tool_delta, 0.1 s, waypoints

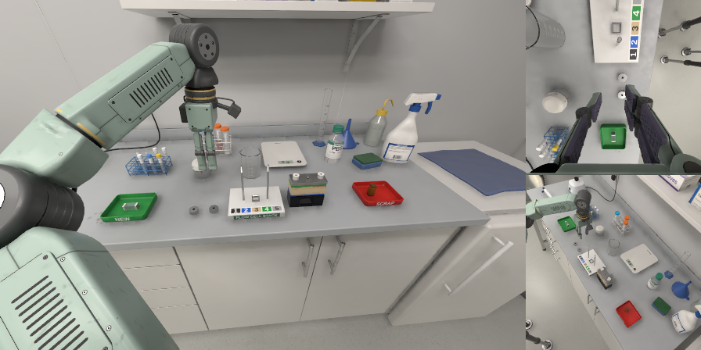R -141 255 444, -5 100 0, 7 0 -100, 36. Base. Camera 420, 0 57 82, 100 0 0

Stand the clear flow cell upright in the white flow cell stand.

R423501531500495500500 B500500500
